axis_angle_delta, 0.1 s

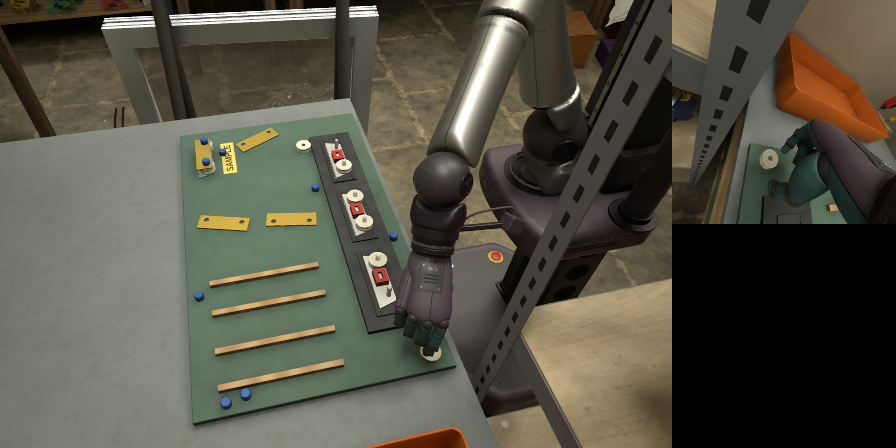R 428 326 58, 0 0 -100, 38 92 0, 27, tips 15 18 124, 15 76 126, 7 44 74, -10 40 66, -22 39 60. Base. Camera 655 669 737, -15 -65 -75, -97 23 1

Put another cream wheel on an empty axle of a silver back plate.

position: -0.1 1.1 -1.1; rotation: -0.01 0.02 1.00 2.5; gripper: 2.7; thumb: 0.0 0.0 0.0; index: 0.0 0.1 0.0; middle: 0.0 0.0 -0.1; ring: 0.0 0.0 0.0; little: 0.0 0.0 0.0
